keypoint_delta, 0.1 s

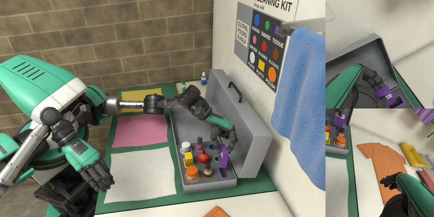R -256 535 475, 0 100 0, 82 0 -57, 96, tips 15 -12 123, 21 106 124, 4 106 125, -13 107 122, -28 104 102. L 157 570 583, 1 95 -30, -100 1 -3, 13, tips 14 -33 124, 23 -61 125, 6 -60 126, -10 -43 56, -22 -42 51. Base. Camera 707, -5 55 84, 100 10 0

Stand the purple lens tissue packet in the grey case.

R500500500 L503517486514499500488499499t501488496i499506498m499507497r500501500l501500501 B500500500
